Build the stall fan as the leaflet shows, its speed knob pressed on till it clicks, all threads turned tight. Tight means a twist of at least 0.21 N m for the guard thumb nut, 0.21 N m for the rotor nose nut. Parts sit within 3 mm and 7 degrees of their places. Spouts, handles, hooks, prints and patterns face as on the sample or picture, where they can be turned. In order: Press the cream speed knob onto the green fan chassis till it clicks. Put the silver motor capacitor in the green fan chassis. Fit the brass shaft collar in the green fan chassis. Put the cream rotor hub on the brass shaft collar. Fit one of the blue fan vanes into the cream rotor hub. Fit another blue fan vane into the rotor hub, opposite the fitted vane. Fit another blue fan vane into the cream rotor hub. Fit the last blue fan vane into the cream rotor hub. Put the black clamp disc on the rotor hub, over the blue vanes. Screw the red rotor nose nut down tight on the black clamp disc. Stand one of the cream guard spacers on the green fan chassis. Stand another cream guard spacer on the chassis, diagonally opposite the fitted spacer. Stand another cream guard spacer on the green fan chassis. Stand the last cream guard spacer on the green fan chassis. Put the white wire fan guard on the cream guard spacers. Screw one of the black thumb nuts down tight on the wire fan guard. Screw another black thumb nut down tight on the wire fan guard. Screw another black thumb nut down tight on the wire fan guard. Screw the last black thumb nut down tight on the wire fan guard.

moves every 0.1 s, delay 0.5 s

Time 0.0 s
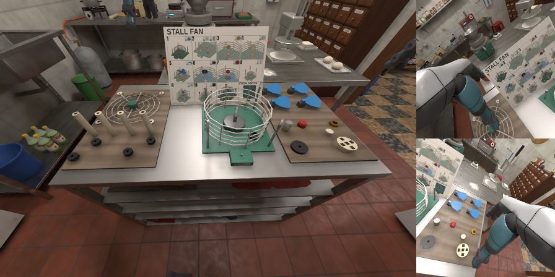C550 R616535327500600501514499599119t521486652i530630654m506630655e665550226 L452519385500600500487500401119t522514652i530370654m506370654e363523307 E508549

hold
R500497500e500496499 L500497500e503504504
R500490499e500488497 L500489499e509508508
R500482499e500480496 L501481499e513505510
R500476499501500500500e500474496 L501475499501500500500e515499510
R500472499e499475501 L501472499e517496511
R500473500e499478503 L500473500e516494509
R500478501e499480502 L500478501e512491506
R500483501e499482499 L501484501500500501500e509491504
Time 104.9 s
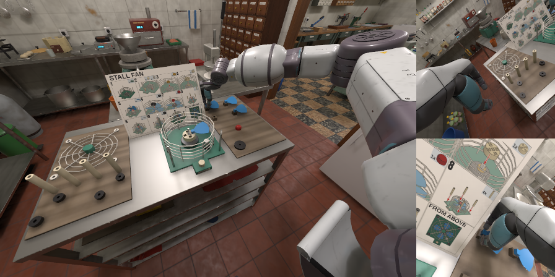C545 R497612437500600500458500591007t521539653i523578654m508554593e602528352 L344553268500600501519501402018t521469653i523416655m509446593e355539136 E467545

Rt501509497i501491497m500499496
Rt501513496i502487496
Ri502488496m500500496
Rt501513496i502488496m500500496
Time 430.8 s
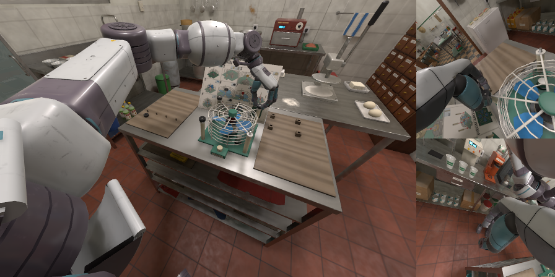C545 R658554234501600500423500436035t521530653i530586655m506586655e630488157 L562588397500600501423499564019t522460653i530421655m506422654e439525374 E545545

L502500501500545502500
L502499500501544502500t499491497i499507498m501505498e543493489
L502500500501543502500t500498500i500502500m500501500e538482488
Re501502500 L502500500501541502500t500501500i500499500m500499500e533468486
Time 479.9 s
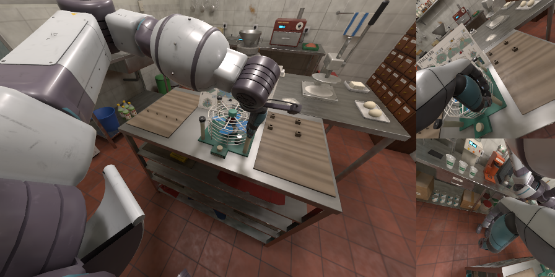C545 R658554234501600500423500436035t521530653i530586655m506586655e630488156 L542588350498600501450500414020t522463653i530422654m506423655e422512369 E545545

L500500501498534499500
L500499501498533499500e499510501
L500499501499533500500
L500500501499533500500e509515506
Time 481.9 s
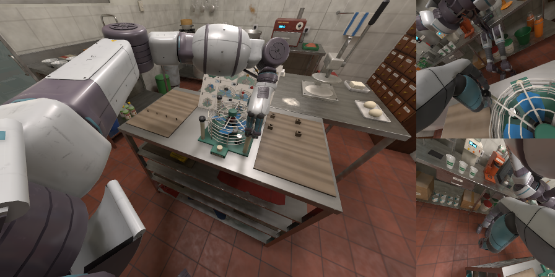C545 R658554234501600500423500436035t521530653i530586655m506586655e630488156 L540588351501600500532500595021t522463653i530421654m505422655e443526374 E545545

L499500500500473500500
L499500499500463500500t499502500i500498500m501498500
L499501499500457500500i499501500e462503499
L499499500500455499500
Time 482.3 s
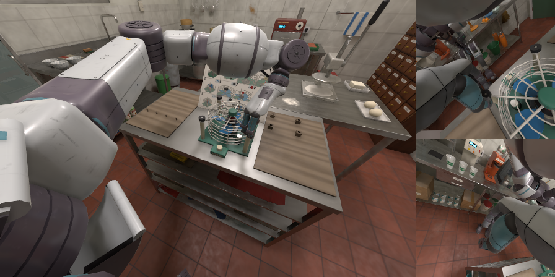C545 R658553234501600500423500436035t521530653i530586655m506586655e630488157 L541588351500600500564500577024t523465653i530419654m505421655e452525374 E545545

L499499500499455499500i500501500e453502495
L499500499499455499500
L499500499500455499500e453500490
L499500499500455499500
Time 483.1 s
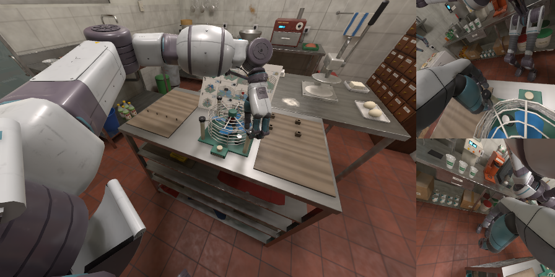C545 R658554234501600500423500436035t521530653i530586655m506586655e630488157 L541589351498600501470498595034t521470653i530415655m506415655e426527372 E545545

L501500499500465499500
L501500499500466499500e486494494
L500500499501465499500
L500499499501465499500
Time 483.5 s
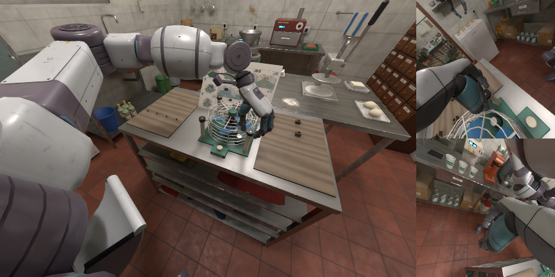C545 R658554234501600500423500436035t521530653i530586655m506586655e630488157 L541588350498600501418498558034t521470653i530415655m506415655e409526367 E545545

L501499499501464499500
L501500500501463500500
L501501500501461500500
L501500500501458500500
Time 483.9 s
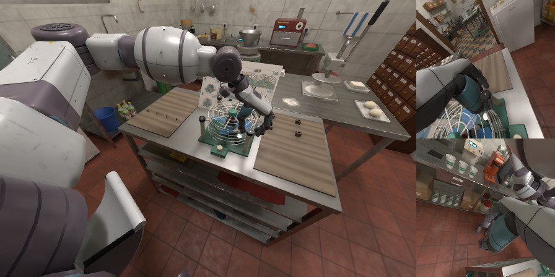C545 R658554234501600500423500436035t521530653i530586655m506586655e630488156 L541588350498600500400498508034t521470653i530415655m506415655e402524364 E545545

L501499500501455500500
L501500501501454501500e554485513
L502500501501455501500
L502500501501455501500m500501500e559487509
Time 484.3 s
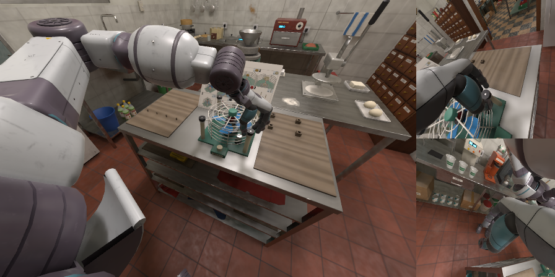C545 R658553234501600500423500436035t521530653i530586655m506586655e630488156 L541587350499600501410500457034t521470653i530415655m506415655e404522365 E545545

L501500500501459501500t500496500i500503500m500504500
L501500500501467502500t500495500i500505500m500506500e546489502
L500500500501478502500t500495500m500506500e530487500
Lt500496500i500505500m500506500
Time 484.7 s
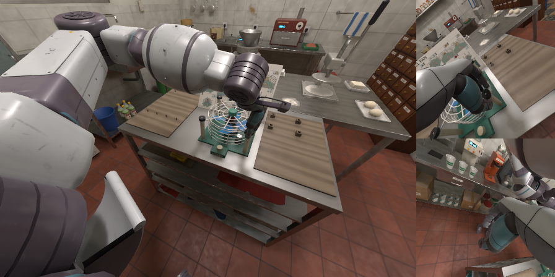C545 R658553234501600500423500436035t521530653i530586655m506586655e630488156 L541587350501600500453500412034t521470653i530415655m506415655e420519370 E545545

Lt500501500i500505500m500506500
Lt500499500i500501500m500501500
Lt500492498i500504498m500502498
L500500499500506500500t501480494i499510496m500505497
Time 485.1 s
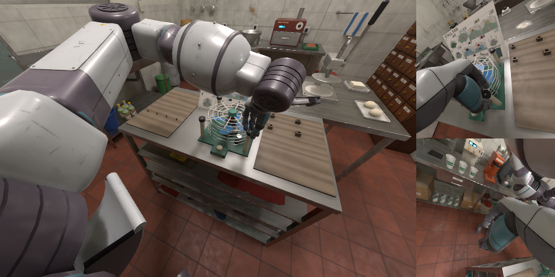C545 R658554234501600500423500436035t521530653i530586655m506586655e630488157 L542588350501600500509500400028t521467653i530418655m506418655e440515372 E545545

L500500499500516500500t503468488i499518493m500510495
L499500500500527500500t504464486i499523492m500512495e469503498
L499499500500537500500i500523491
L499499500499542500500t504465486i500524491e446510494
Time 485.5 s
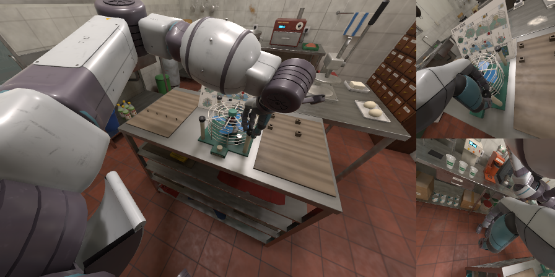C545 R658554234501600500423500436035t521530653i530586655m506586655e630488156 L542587351500600501517501401024t522466654i530421655m506423655e444513372 E545545

L499500500499544499500
L499500500499544499500e443514489
L499500500499544499500
L499500501499542499500
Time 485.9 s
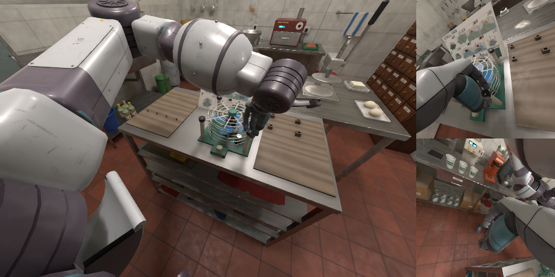C545 R658554234500600500423500436035t521530653i530586655m506586655e630488157 L542588350500600501495501400019t522462653i530422654m505424654e437514372 E545545

L499500501499540499500e468509489
L499500501499537499500
L500499501499535499500
L500499501498534499500
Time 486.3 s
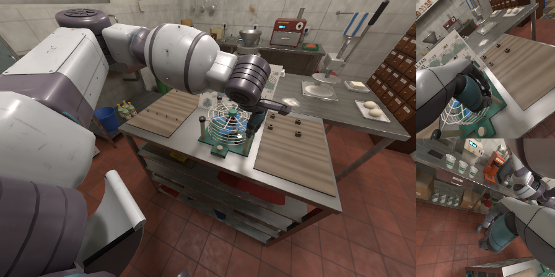C545 R658554234501600500423500436035t521530653i530586655m506586655e630488157 L542588350499600502438500422018t522462653i532422654m505424654e416519369 E545545

L500500501498534499500
L500499501499533500500
L501499501499534500500
L501500501499536500500
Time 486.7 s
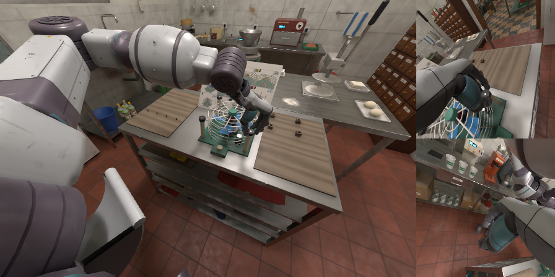C545 R658553234501600500423500436035t521530653i530586655m506586655e630488156 L541587350498600502405499470018t522462653i532422654m505425654e403522365 E545545

L501499501499537500500t500466486m502511495
L501499501499537501500
L501499500500537501500
L501499500500530501500
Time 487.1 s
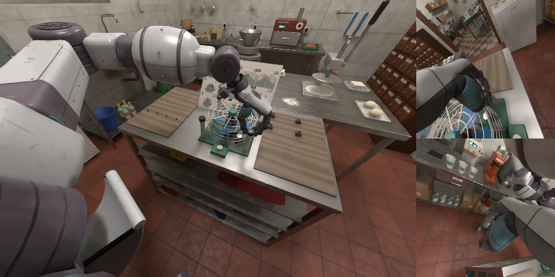C545 R658553234501600500423500436035t521530653i530586655m506586655e630488156 L540588350499600502402499519016t524461652i532423654m505425654e402525364 E545545

L501499500499521501500e522499506
L500499500499516501500t497467487i497523491
L500499499500515501500
L500499499500515501500
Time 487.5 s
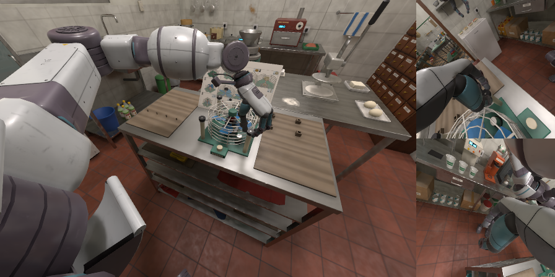C545 R658553234501600500423500436035t521530653i530586655m506586655e630488156 L540588350500600501425499566016t525461652i532423654m505425654e411527368 E545545

L500499500500516500500t494467487m501509496
L500499500500516500500e516496504
L500499499500515500500
L500499499500515501500t492468486i499525490
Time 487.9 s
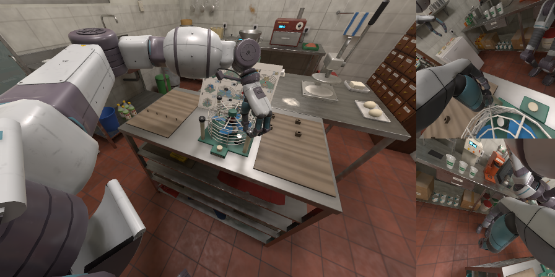C545 R658554234501600500423500436035t521530653i530586655m506586655e630488156 L540589351500600500452500588015t527460652i532422654m505426653e420528371 E545545

L500499499500515501500
L499499500500515500500t490468486
L499499499501516500500
L499499499501516500500
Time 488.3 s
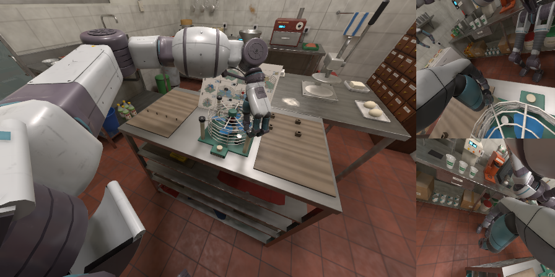C545 R658554234501600500423500436035t521530653i530586655m506586655e630488156 L540588351500600500472500596015t528460652i530422654m505427653e426528372 E545545

L499499500500516501500t489469486e518495502
L499499500500516501500
L499499499501516500500t488469487
L499499499501516500500
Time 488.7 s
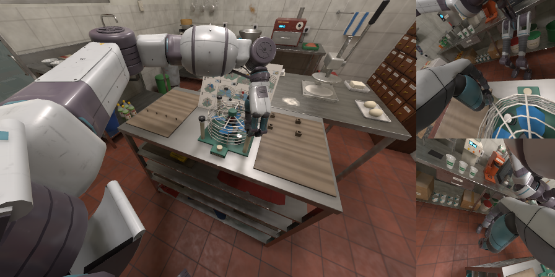C545 R658553234501600500423500436035t521530653i530586655m506586655e630488156 L540588351500600500492500600015t528459652i530421654m505427653e432528373 E545545

L499499500500515500500t486469486m502508496e515492501
L499499500500511501500
hold
Lt484469486i500527489
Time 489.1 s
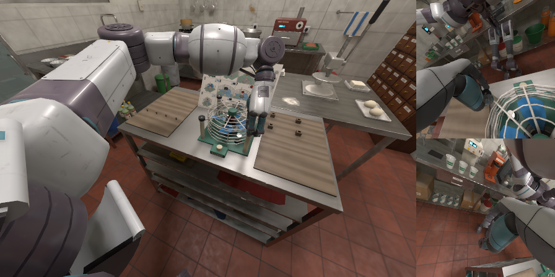C545 R658553233501600500423500436035t521530653i530586655m506586655e630487156 L540587351500600500514500599014t528459652i530421654m504427653e438526373 E545545

hold
Lt486473489i499523492m502507497
Lt493489496i499509497m501503498
Lt501500500i499500500m500500499
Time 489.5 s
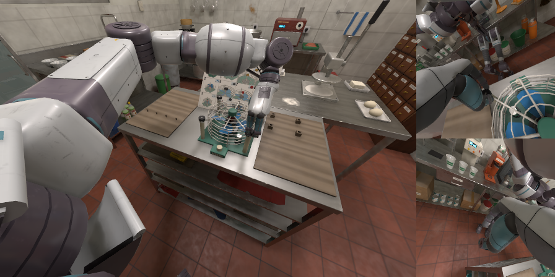C545 R658553234501600500423500436035t521530653i530586655m506586655e630488156 L541588351500600500531500595015t528459652i529421654m505428653e443525374 E545545

Lt500501500i500499500m500499500
L498499500500502500500
Lt498501500i500499500m500498500
Lt499502500i500498500m500497500
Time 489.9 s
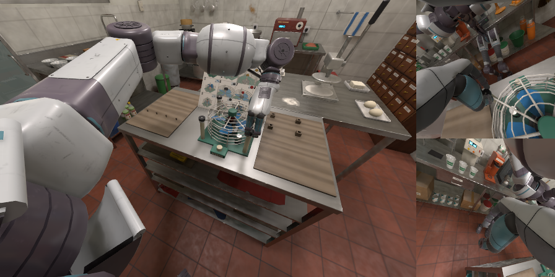C545 R658553234501600500423500436035t521530653i530586655m506586655e630488156 L541588351499600500532500595015t528459652i531421654m505428653e443525374 E545545

Lt497506500i499494500m501491500
Lt494509500i499493499m501486500
Lt494506500i500496499m501487500
Li501500500m501495501
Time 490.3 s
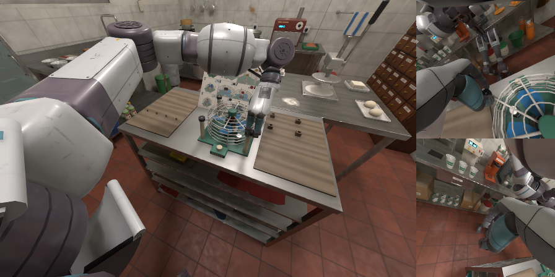C545 R658553234501600500423500436035t521530653i530586655m506586655e630488156 L541588351499600500533500594018t530461653i530419655m504427654e444525374 E545545

Li500502501m501501501
Lt499500501i500502501
Li500502500
hold
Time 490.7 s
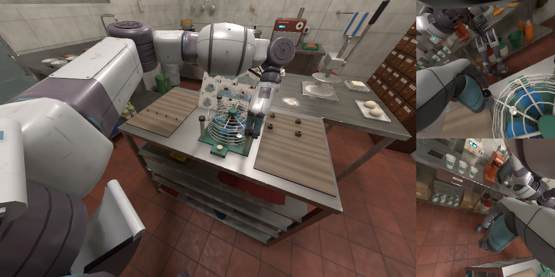C545 R658553234501600500423500436035t521530653i530586655m506586655e630488156 L541588351499600500534500594031t526467653i529413655m505418653e444525374 E545545

hold
L500493500t499500500
L499484500
L497476503500497500500e493491499
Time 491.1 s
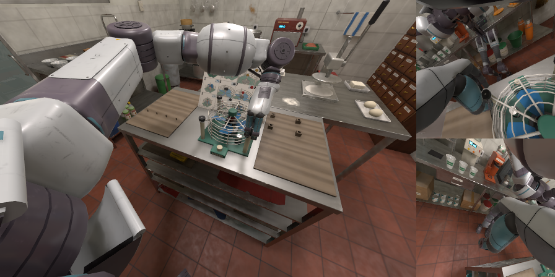C545 R658553234501600500423500436035t521530653i530586655m506586655e630488156 L541588351499600500534500594036t522470653i530414655m506414654e444525374 E545545

Re500499500 L493474507500494500500e487488499
L486472514500489500500e477490497
L480473519500485500500e469494496
L479467522500483499500e467493495
L478472520500483500500e468493494
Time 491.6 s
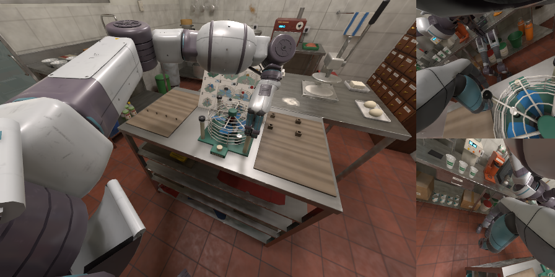C545 R658553234501600500423500436035t521530653i530586655m506586655e630488156 L540584351499600500534500594035t522470654i530415655m506414654e443524374 E545545

L483477516500486500500
L489484512500490500500
L493489508500494501500
L496493505500496501500
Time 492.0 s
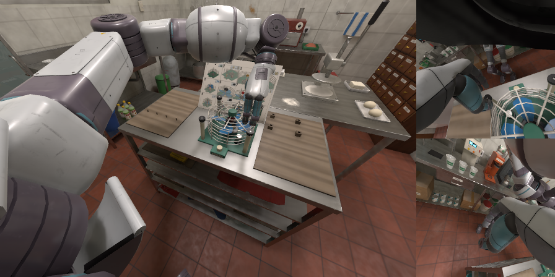C545 R658554234501600500423500436035t521530653i530586655m506586655e630488156 L535573356500600501519499598035t521470654i530415655m506414654e435520373 E545545

L497496503500497500500
L498498502
L499499501
hold
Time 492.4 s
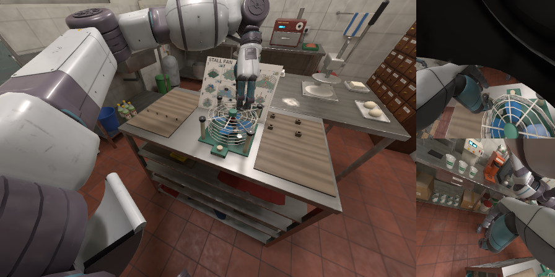C545 R658554234501600500423500436035t521530653i530586655m506586655e630488157 L528563364500600501499499600035t521470654i530415655m506414654e424518371 E545545

hold
hold
hold
hold
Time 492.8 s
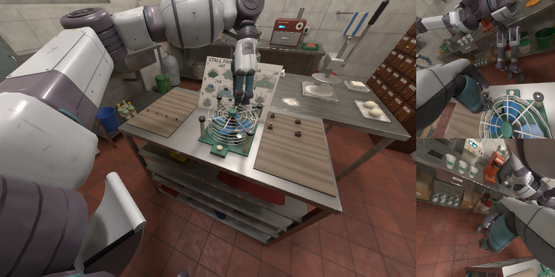C545 R658554234501600500423500436035t521530653i530586655m506586655e630488156 L526561365499600501494499600035t521470654i530415655m506414654e422518370 E545545

hold
hold
hold
hold
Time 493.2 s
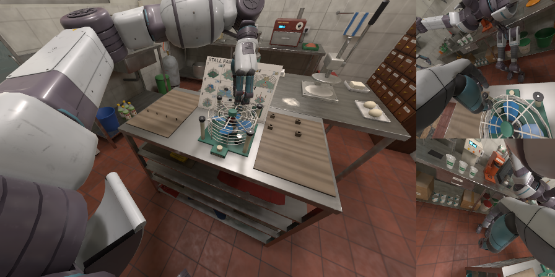C545 R658554234501600500423500436035t521530653i530586655m506586655e630488157 L526561365499600501494499600035t521470654i530415655m506414654e422518370 E545545

hold
hold
hold
hold
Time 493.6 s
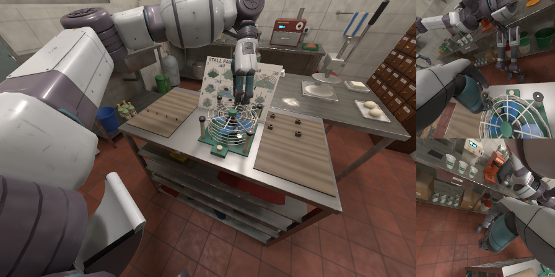C545 R658554234501600500423500436035t521530653i530586655m506586655e630488157 L526561365499600501494499600035t521470654i530415655m506414654e422518370 E545545

hold
hold
hold
hold
